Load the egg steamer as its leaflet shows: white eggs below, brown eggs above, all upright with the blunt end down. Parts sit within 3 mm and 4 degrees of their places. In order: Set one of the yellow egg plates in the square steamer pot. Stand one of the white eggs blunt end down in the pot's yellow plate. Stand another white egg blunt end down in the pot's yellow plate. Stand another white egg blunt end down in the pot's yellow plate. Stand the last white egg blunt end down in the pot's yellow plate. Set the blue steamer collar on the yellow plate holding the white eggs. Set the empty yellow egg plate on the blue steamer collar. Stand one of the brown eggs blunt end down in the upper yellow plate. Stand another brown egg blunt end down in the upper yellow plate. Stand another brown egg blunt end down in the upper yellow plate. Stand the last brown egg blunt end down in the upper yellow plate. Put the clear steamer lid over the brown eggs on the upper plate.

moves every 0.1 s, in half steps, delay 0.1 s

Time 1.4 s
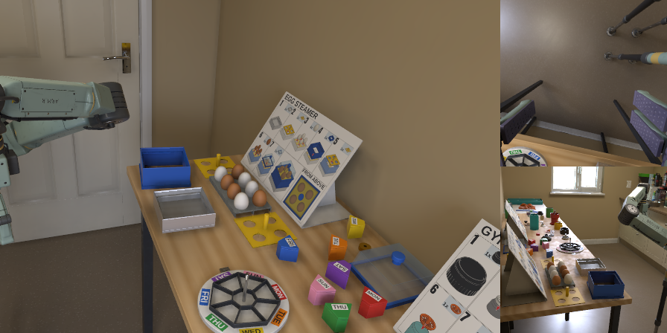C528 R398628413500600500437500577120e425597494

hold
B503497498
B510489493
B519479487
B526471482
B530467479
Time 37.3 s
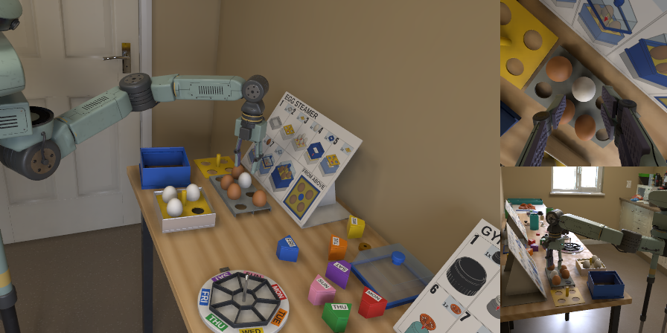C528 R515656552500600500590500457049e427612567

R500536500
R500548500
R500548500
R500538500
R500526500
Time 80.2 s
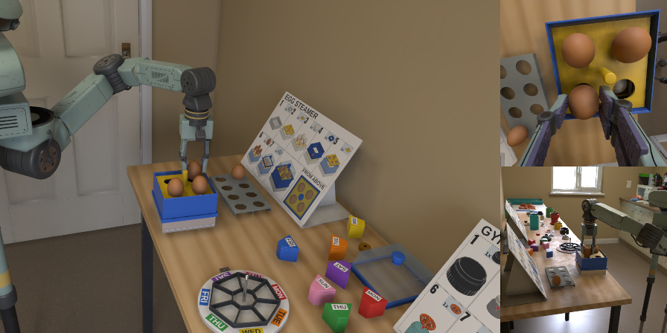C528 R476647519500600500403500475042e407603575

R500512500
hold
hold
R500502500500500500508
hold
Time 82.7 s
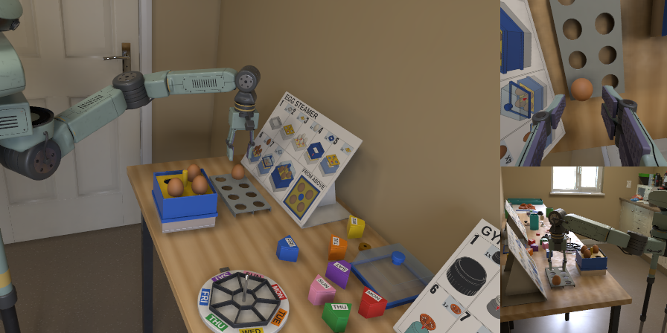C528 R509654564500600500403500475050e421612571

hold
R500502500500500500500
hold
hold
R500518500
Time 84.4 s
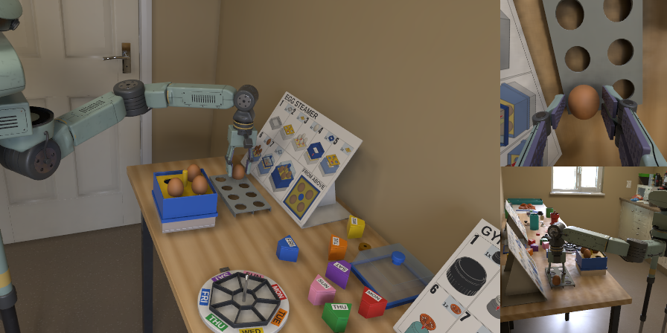C528 R509668565500600500403500475050e420620574

hold
R500500500500500500496
hold
R500490500
R500474500
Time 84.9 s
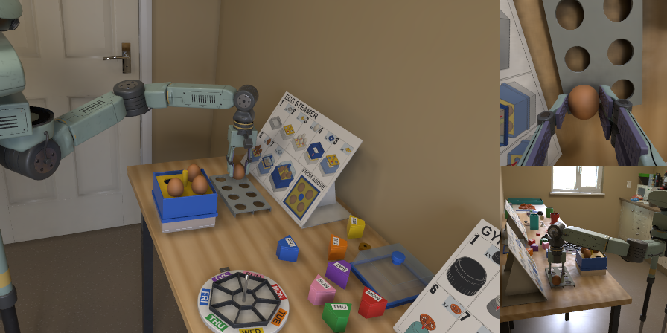C528 R509668565500600500403500475042e420619574

R500450500
R500426498
R497406494
R489394487
R474396476
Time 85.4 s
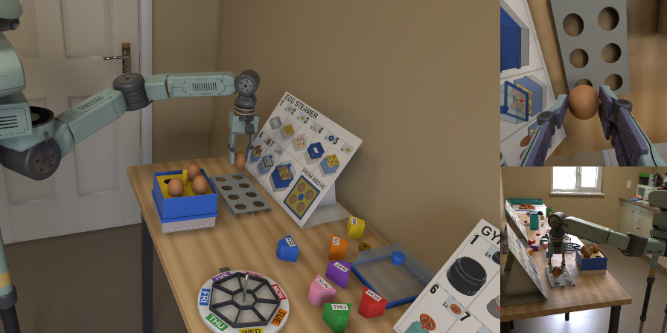C528 R509651564500600500403500475042e421610570

R457410458
R445430443
R434446430
R426466425
R423482421
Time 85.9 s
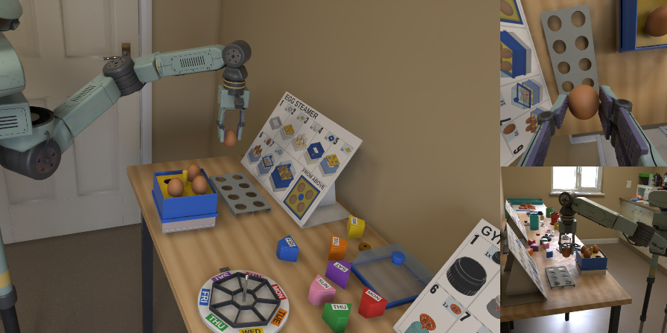C528 R496632551501600501403501475042e411600571

R421492419
R421498419
R421500419
R419502417
R425506421
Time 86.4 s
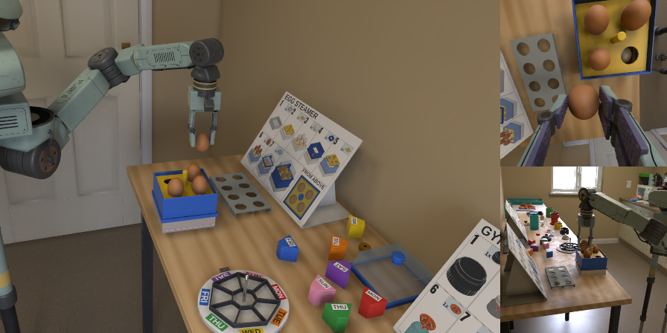C528 R478630531501600501403501475042e403597574

R430514426
R441522439
R459526458
R478522478
R491512491
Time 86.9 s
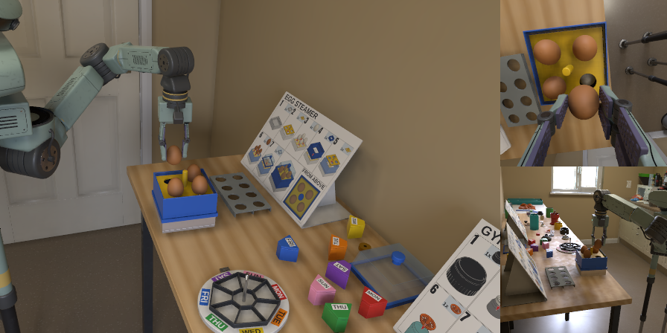C528 R461634514500600501403501475042e398595575

hold
hold
hold
R500512500
R500528500
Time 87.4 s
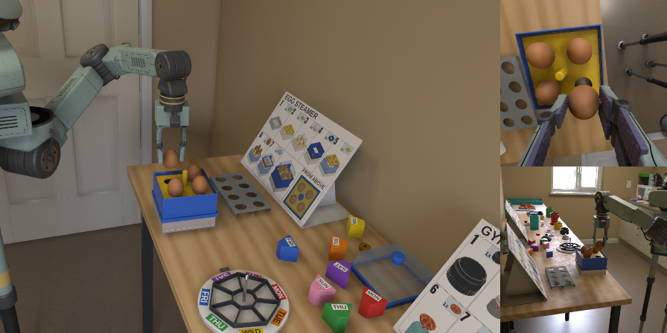C528 R461636513500600500403500475042e398596575

R500542500
R500548500
R500542500
R500530500500500498500
R500520500
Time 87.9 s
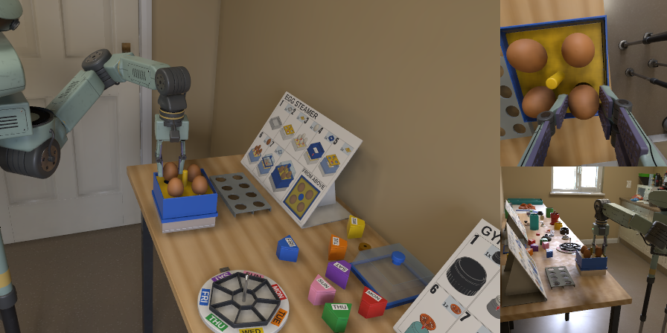C528 R461646513500600500403500475042e398600577

R500516500
hold
R500504500
hold
hold
R500500500
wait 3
R500500500500500500510
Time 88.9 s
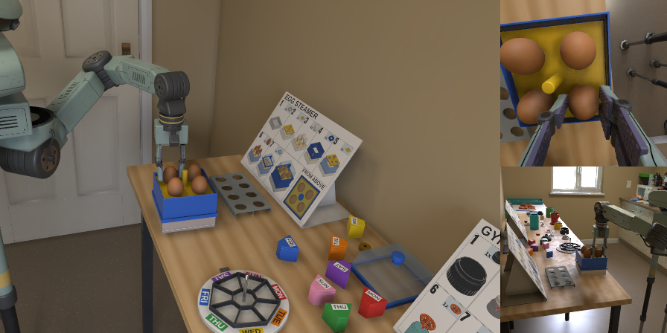C528 R461648513501600500403501475042e398601577

R500500500500500500508
hold
hold
R500494500
R500478500
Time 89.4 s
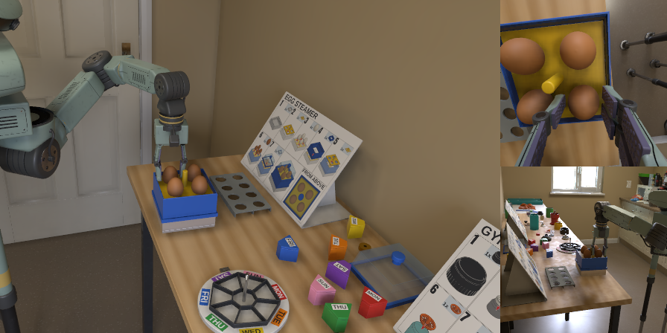C528 R461648514501600500403501475050e398601577

R502458498
R512436495
R535432487
R569450474
R596476462
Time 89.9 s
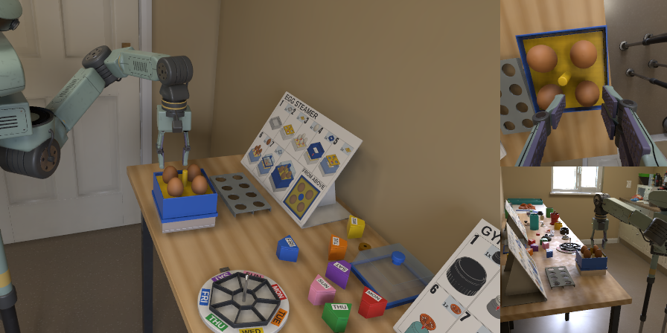C528 R466635512501600500403501475050e404595572

R608492457e599498444
R606500457500500500500e603522447
R600506459e595526446
R587510465
R567510474
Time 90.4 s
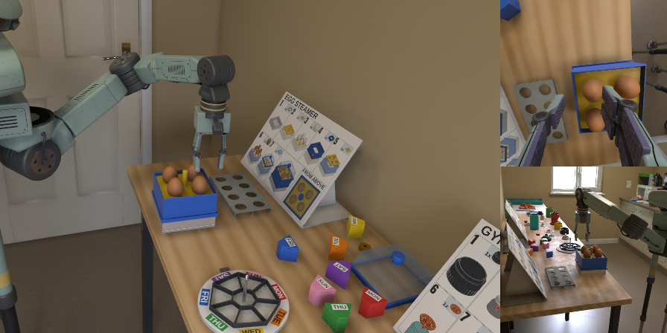C528 R492633502499600500403499475050e429597558

R542510484
R521506494
hold
hold
hold
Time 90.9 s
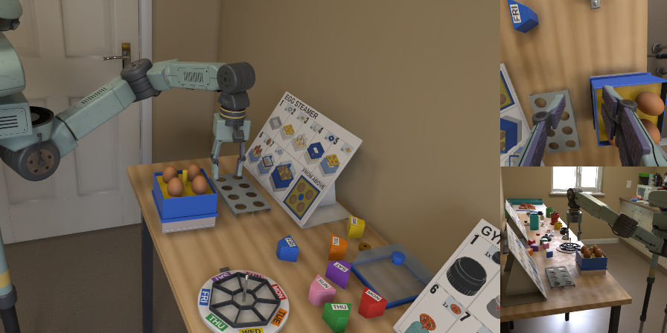C528 R500635499500600500403500475050e432598554

hold
B500498501
B500494502
B500490503
B499487505
